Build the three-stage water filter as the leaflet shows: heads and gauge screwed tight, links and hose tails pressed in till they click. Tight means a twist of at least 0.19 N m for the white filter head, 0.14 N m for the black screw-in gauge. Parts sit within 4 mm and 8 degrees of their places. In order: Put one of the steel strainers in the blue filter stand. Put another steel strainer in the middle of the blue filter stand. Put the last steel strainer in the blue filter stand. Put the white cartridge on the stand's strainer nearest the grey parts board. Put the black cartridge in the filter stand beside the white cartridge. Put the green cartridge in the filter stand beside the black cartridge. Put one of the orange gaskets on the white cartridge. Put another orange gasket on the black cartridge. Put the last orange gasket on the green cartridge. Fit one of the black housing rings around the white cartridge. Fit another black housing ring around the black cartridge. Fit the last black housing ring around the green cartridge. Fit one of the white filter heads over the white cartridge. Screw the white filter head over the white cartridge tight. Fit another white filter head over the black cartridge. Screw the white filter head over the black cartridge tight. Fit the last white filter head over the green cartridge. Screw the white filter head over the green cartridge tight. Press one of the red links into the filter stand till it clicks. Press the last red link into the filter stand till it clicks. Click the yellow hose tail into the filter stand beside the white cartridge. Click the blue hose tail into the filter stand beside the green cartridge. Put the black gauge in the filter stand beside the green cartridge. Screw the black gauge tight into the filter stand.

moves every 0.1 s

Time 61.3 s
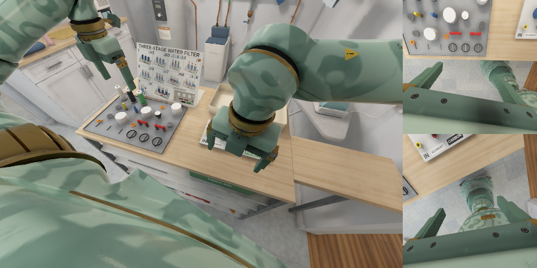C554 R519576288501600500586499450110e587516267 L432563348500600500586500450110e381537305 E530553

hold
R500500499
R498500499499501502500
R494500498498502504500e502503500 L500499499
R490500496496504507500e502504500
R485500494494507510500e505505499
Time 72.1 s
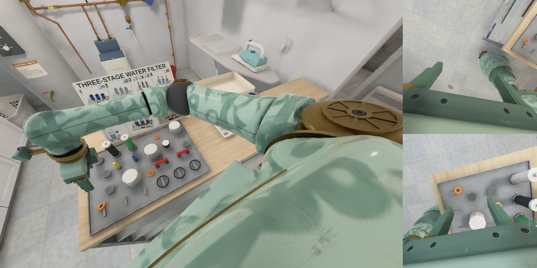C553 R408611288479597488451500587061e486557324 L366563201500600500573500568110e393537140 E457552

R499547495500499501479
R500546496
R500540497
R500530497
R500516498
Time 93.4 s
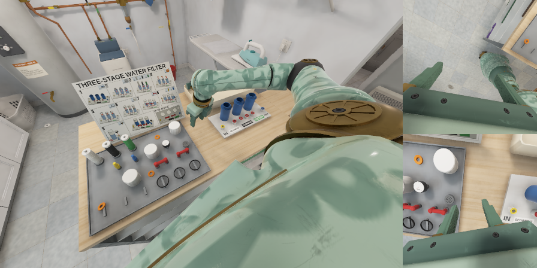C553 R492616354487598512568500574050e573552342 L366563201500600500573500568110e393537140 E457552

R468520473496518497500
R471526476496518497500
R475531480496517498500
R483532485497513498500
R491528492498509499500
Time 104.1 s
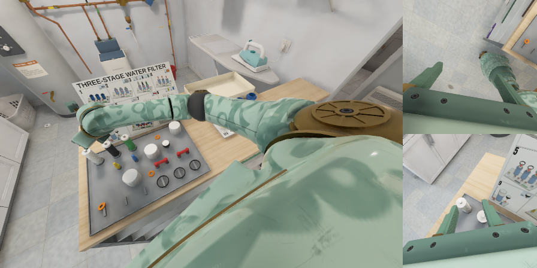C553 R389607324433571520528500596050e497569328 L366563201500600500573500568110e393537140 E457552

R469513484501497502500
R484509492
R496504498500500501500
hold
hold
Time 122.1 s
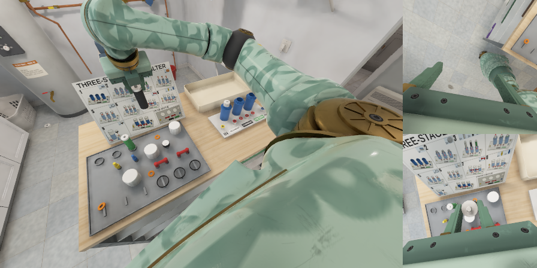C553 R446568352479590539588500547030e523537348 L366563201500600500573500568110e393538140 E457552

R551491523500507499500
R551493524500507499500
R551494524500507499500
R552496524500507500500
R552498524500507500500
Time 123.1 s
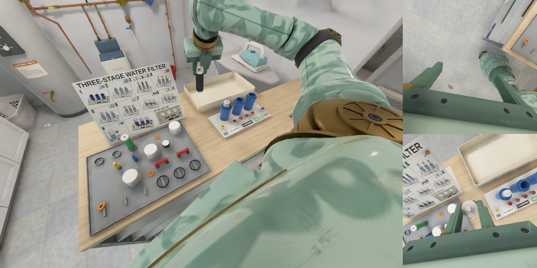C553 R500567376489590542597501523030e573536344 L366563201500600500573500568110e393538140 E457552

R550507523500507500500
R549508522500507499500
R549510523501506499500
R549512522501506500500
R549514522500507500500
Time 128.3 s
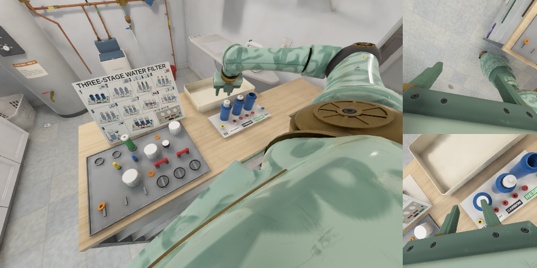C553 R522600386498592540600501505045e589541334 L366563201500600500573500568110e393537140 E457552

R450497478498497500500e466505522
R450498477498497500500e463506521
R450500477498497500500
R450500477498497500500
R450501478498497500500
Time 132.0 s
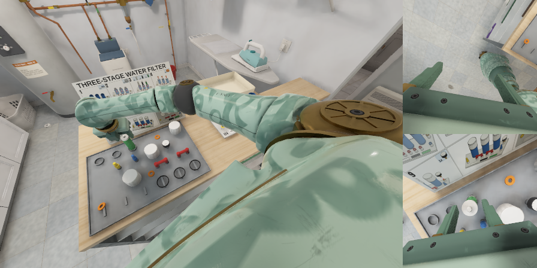C553 R414621339492596528596500526049e490559327 L366563201500600500573500568110e393537140 E457552

hold
R501501500
hold
R500500500500500500477
R500499500
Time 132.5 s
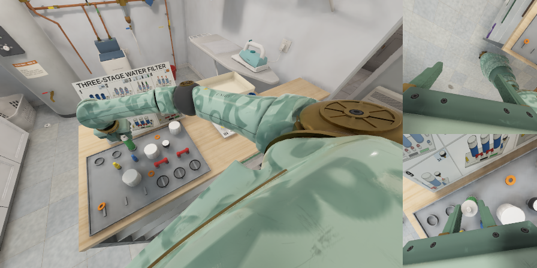C553 R414622339492596528596500526030e490560327 L366563201500600500573500568110e393537140 E457552

hold
hold
hold
R500499500500500500494
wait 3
R501489500
R503477500
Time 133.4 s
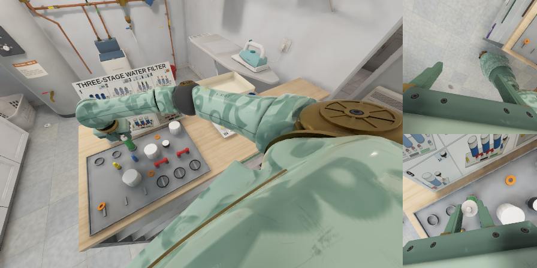C553 R414621339492596528596500526030e490559327 L366563201500600500573500568110e393537140 E457552

R511469503500501500500
R521467508500502500500
R533467513500503500500
R543468516500504499500
R549471518500505499500
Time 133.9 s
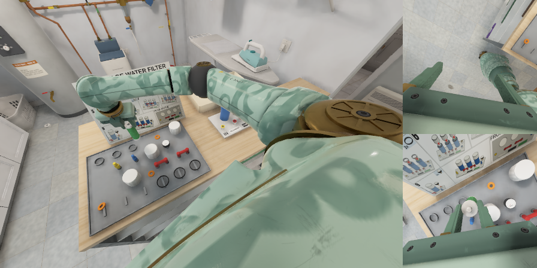C553 R427604343492595529597501523030e503551338 L366563201500600500573500568110e393537140 E457552

R550474519500506499500
R551477519500506499500
R552479519500505499500
R553480520500505499500
R553481521500505499500
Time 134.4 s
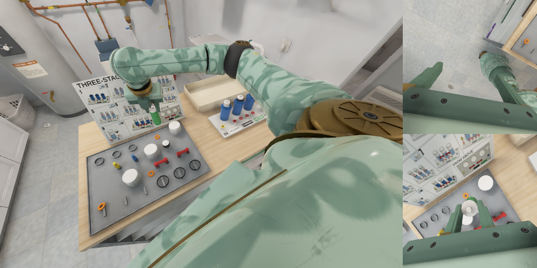C553 R454592353495595530599501514030e528543349 L366563201500600500573500568110e393538140 E457552

R553482520499506499500
R553483521499506499500
R553484521500505499500
R553485521500505499500
R554486521500505499500
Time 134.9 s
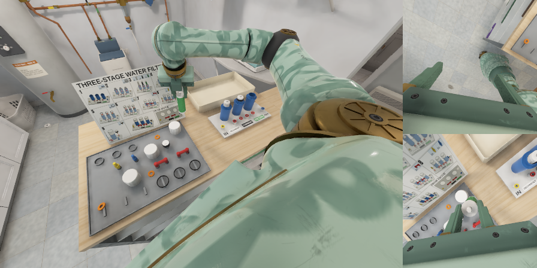C553 R481583363498595530600501504030e554538349 L366563201500600500573500568110e393537140 E457552

R554487522500506499500
R554488522500506499500
R554490522500505499500
R554491523500505499500
R554492523500505499500
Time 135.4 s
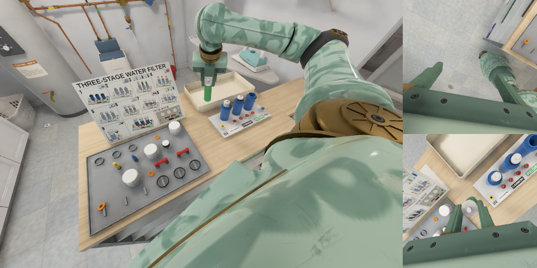C553 R509578375501596529600500495030e578536342 L366563201500600500573500568110e393537140 E457552

R554493523501505499500
R554494524501505499500
R553496524500506500500
R552498525500506500500
R552501526501505500500
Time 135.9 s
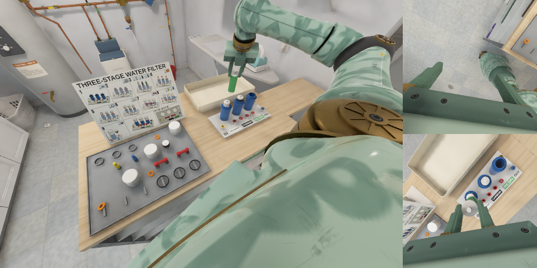C553 R537576387504596529599500485030e593536331 L366563201500600500573500568110e393537140 E457552

R552503526501505499500
R550507527500505499500
R548512527500505500500
R544521528501505500500
R538527528501505500500
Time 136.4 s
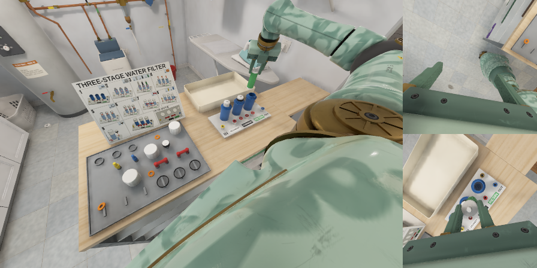C553 R563581401506596528597500477030e599536326 L366563201500600500573500568110e393538140 E457552

R527530524
R515529519501502499500
R506518510
R501506503
R499500500
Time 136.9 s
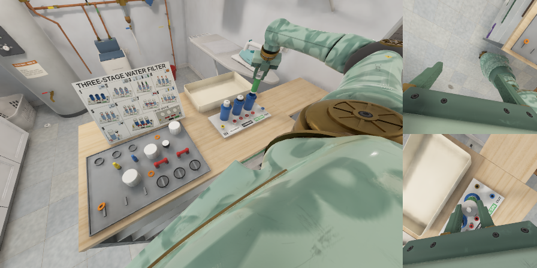C553 R572593409509595528596499473030e597537328 L366563201500600500573500568110e393537140 E457552

hold
R499501500
R498506498499500501500
R498512497498500502500
R499516498
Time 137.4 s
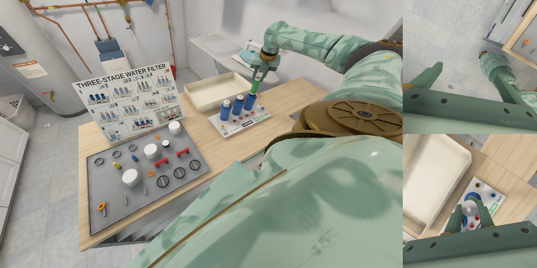C553 R571595409507596527596500473030e597537328 L366563201500600500573500568110e393537140 E457552

R500519499
R500525500
R500530499
R500530499
R499525499
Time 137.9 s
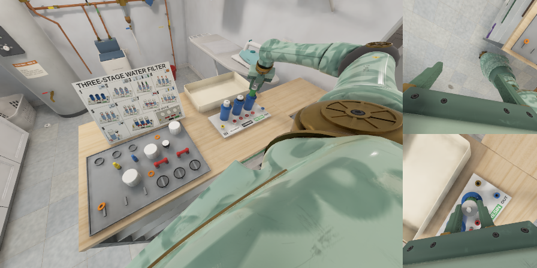C553 R571609408507596527596500473030e595538329 L366563201500600500573500568110e393537140 E457552

R499518500
R500512500
R500507499
hold
hold
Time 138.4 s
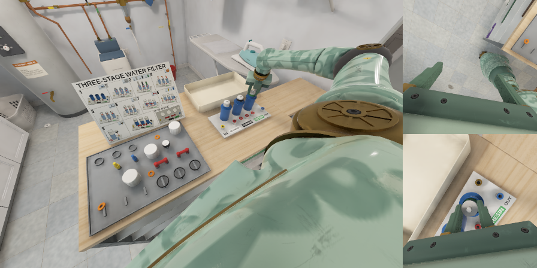C553 R571615408507596527596500473030e594540330 L366563201500600500573500568110e393537140 E457552

hold
R500499500500500501515
hold
hold
hold
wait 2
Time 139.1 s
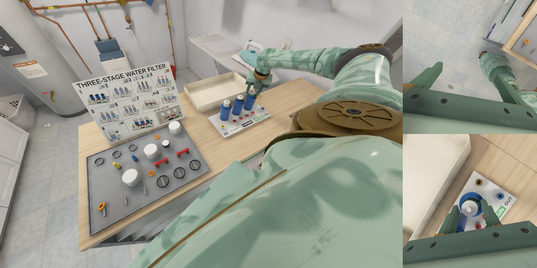C553 R571615408506596527596501473045e594539330 L366563201500600500573500568110e393537140 E457552

R500490500
R498480499
R488476494500499500500
R476477487499498499500
R462482481499495499500
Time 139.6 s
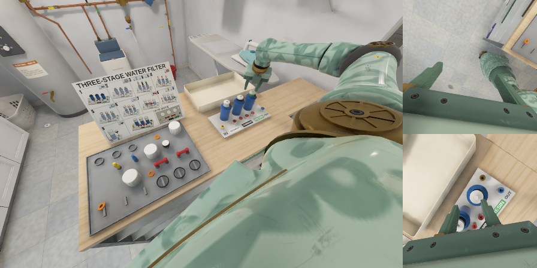C553 R564605405506596527597501475045e596538329 L366563201500600500573500568110e393537140 E457552

R453488476499492500500
R450494473499490501500
R450497471499490500500
R450499470499490500500
R451500470499491500500
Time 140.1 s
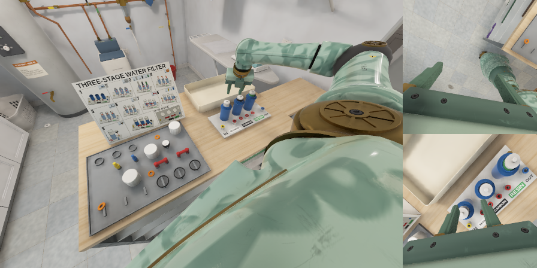C553 R538602391502596527600500492045e593538331 L366563201500600500573500568110e393537140 E457552

R451501469499491501500
R451501468498490501496e483502514
R452502467498490500500e479500516
R453503467499490500500
R454504467499491500500
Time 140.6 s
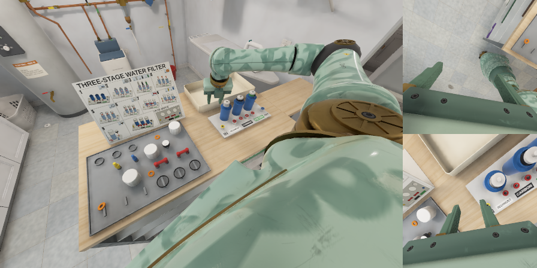C553 R512604374497597526600500510041e584540338 L366563201500600500573500568110e393538140 E457552

R454504466499491500500
R454504466499490500500
R454504466499490500500
R455505465499490501500
R456505464499490501500
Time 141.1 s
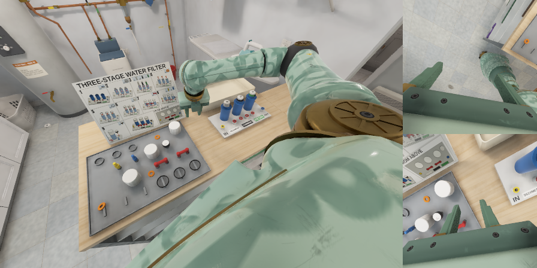C553 R488606357493597524596500527041e565543347 L366563201500600500573500568110e393537140 E457552

R456506463499491500500e455504510
R457506463499491500500e453502508
R457506463499490500500e453503505
R457506463498490500500e452507501
R458507462499491500500
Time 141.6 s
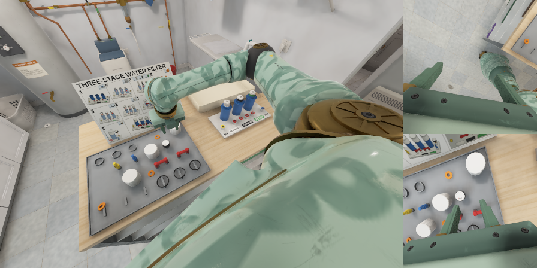C553 R465610338490597521590500543041e540546350 L366563201500600500573500568110e393538140 E457552

R459508461499491500500
R459508461499490500500
R459508461499490501500
R460509461499490501500
R461509461499491500500
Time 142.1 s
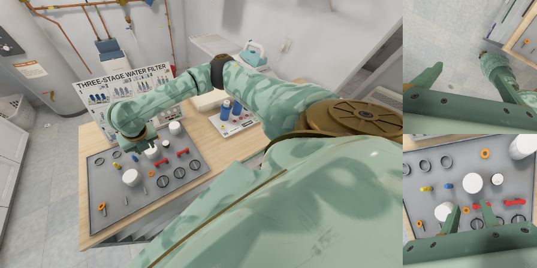C553 R443615317488598518581500558041e514550344 L366563201500600500573500568110e393537140 E457552

R461510460499491500500
R462510459499490500500
R463511459499490501500
R463513459500490501500
R463514459500490500500
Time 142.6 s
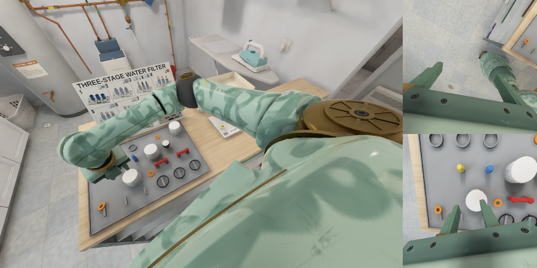C553 R422621296486598515570499572041e492556329 L366563201500600500573500568110e393537140 E457552

R465516459499491500500
R466518459499491501500
R469521461500491501500
R475523469500494501500
R483522478500497501500
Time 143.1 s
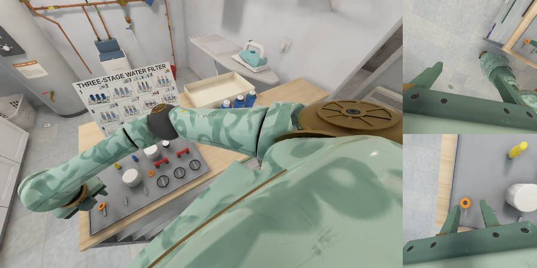C553 R406631277485598512559499580041e477563307 L366563201500600500573500568110e393537140 E457552

R492514489
hold
R500501502
hold
hold
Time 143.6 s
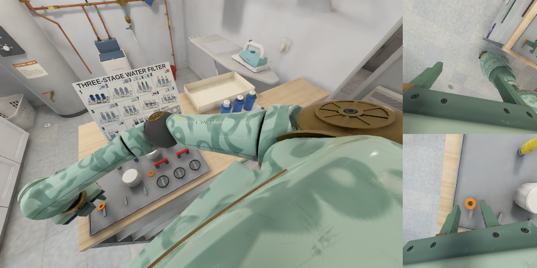C553 R405634275484598512559500581041e475565303 L366563201500600500573500568110e393538140 E457552

R499507501
R498514501
R498515501499500500500
R499513500
R500510500
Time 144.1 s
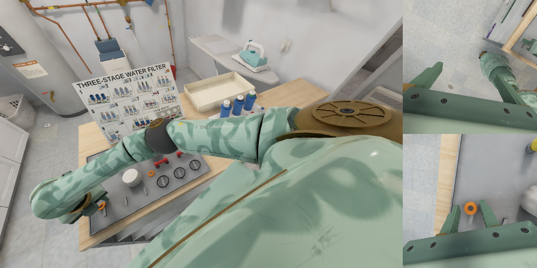C553 R404640275484598511559500581041e476568300 L366563201500600500573500568110e393538140 E457552

R500506500
R500503500
hold
hold
R501499500500500500482
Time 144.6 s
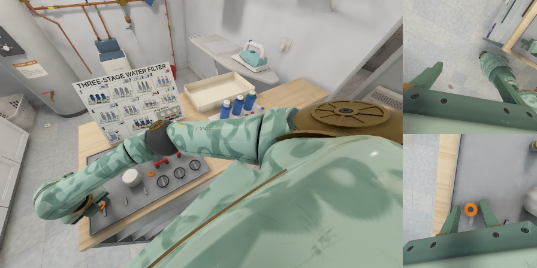C553 R404642275484598511559501581036e476569299 L366563201500600500573500568110e393538140 E457552

hold
hold
hold
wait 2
R500496500
R501490501
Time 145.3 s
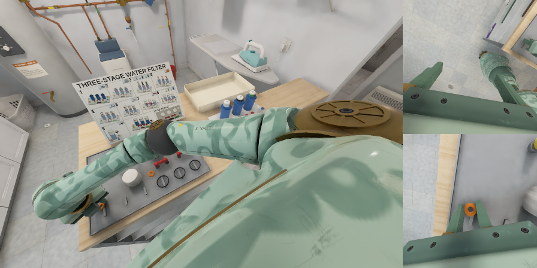C553 R404641275484598511559501581025e476569300 L366563201500600500573500568110e393538140 E457552

R505478506501501500500
R510467512501502501500
R518463522501504502500
R527464530501506502500
R533468535502506501500
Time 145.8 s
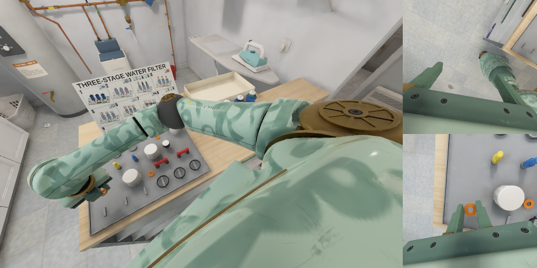C553 R413624285481597514564501577025e481562315 L366563201500600500573500568110e393538140 E457552

R536472536502506501500
R538476537502507501500
R539479537502507502500
R541482537503507502500
R542483536503507501500
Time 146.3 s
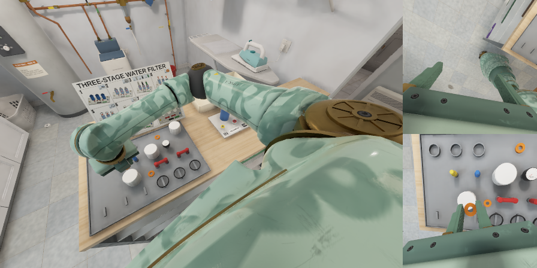C553 R433613304479596520572501569025e499552336 L366563201500600500573500568110e393538140 E457552

R543485536503507501500
R544486536502506501500
R545487536502506501500
R545488536503507501500
R545489535503507501500
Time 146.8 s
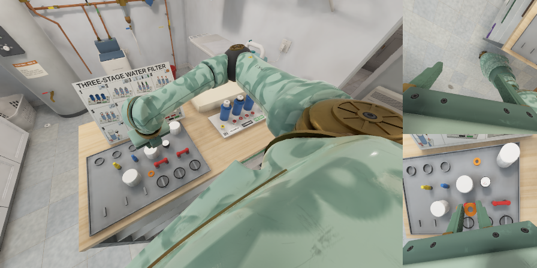C553 R456605322479594527580501560025e524546348 L366563201500600500573500568110e393538140 E457552

R545490535503507501500
R546491534503507501500
R547492534503507501500
R547492534503507501500
R547493534503507500500
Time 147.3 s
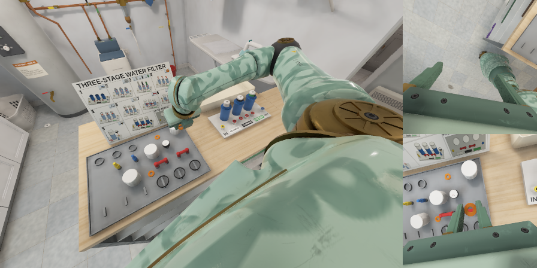C553 R480601340479592533587501550025e555542349 L366563201500600500573500568110e393538140 E457552

R548494534504507500500
R548495534504506501500
R547496534503506501500
R547497534503507501500
R547498535504507501500
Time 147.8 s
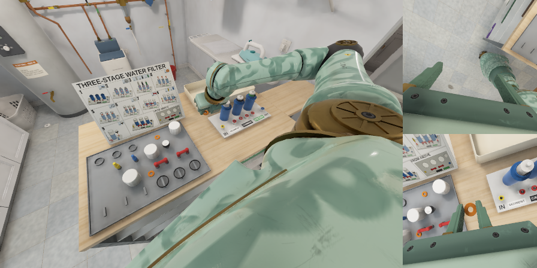C553 R505599357482590540592501540025e584540338 L366563201500600500573500568110e393538140 E457552

R546499535504507501500
R545501536503506500500
R543504537503506500500
R539507540503507501500
R534511542503507501500
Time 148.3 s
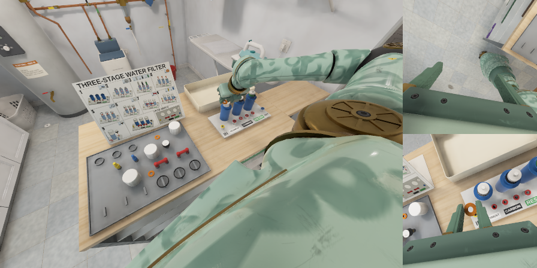C553 R528601377486587547596500528025e600537324 L366563201500600500573500568110e393538140 E457552

R523514539
R510514532502502500500
R502509518
hold
hold
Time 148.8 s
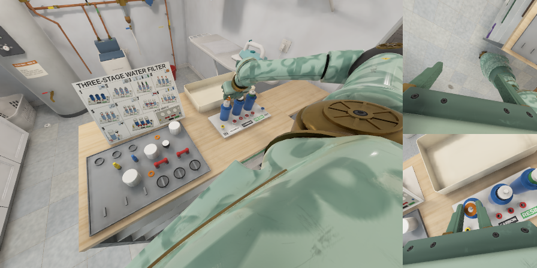C553 R533606388487586549597500526025e599538326 L366563201500600500573500568110e393538140 E457552

hold
R500500500
hold
R499503502
R498508504499500500500
